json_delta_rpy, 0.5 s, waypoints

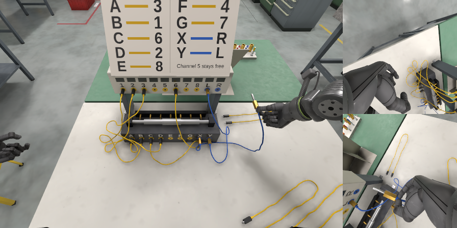R 449 -277 263, 39 78 -49, 14 -58 -81, 0, tips 14 31 91, 16 44 91, 6 37 53, -9 36 47, -18 35 43. L 357 442 239, 36 -92 -16, 0 -18 98, 23, tips 14 -15 91, 14 -64 92, 6 -37 62, -8 -34 55, -18 -33 50. Base. Head 0 53. Camera 126 0 676, 61 0 -80, 0 -100 0

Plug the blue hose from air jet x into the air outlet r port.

{"right": {"position": {"x": 63.7, "y": 75.9, "z": -49.2}, "rotation": {"roll": 10.8, "pitch": 11.8, "yaw": -7.0}, "thumb": {"thumb_x": 2.5, "thumb_y": 13.2, "thumb_z": -7.6}, "index": {"index_x": 2.9, "index_y": -12.4, "index_z": -8.0}, "ring": {"ring_x": 0.3, "ring_y": -0.1, "ring_z": 0.0}, "little": {"little_x": 0.4, "little_y": 0.0, "little_z": 0.0}}, "left": {"position": {"x": 0.5, "y": 0.1, "z": -0.2}, "thumb": {"thumb_x": -0.3, "thumb_y": 0.8, "thumb_z": 0.7}, "index": {"index_x": 0.0, "index_y": -0.4, "index_z": 0.0}, "middle": {"middle_x": 0.0, "middle_y": 0.0, "middle_z": 0.1}, "ring": {"ring_x": -0.1, "ring_y": -0.1, "ring_z": -0.8}, "little": {"little_x": 0.2, "little_y": 0.0, "little_z": -0.5}}}
